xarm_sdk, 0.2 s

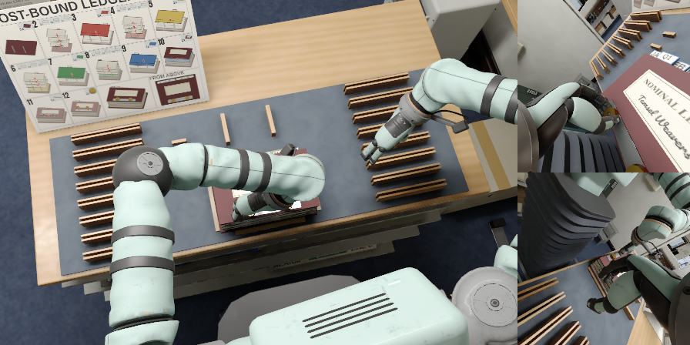R 376 -246 160, 0 0 -100, -35 94 0, 40, tips 12 13 104, 20 65 105, 5 65 105. L 325 41 96, -1 0 -100, 8 -100 0, 14, tips 21 -26 104, 21 -54 105, 4 -50 104. Base. Camera 58 90 1132, 32 -8 -95, -21 -98 1
right.set_servo_cartesian([376.2, -245.5, 160.3, 179.8, -0.1, -159.4])
right.set_gripper_position(420)
right.move_thumb(12.4, 12.9, 104.0)
right.move_index(20.2, 65.5, 105.3)
right.move_middle(5.5, 65.2, 104.9)
left.set_servo_cartesian([324.6, 40.8, 96.2, 179.9, 0.4, 4.7])
left.set_gripper_position(143)
left.move_thumb(21.2, -25.9, 103.8)
left.move_index(21.0, -53.8, 105.1)
left.move_middle(4.0, -50.3, 104.4)
base.move(0.0, 0.0, 0.0)

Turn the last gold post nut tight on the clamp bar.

right.set_servo_cartesian([377.0, -244.5, 160.1, 179.8, -0.2, -159.4])
right.move_thumb(12.4, 13.0, 104.1)
right.move_index(20.6, 66.0, 105.4)
right.move_middle(4.9, 65.4, 105.0)
left.set_servo_cartesian([327.4, 42.5, 97.1, 179.9, -0.1, -20.8])
left.set_gripper_position(0)
left.move_thumb(13.7, -52.4, 92.3)
left.move_index(17.8, -39.9, 100.0)
left.move_middle(5.0, -42.7, 100.5)
base.move(0.2, 0.0, 0.0)
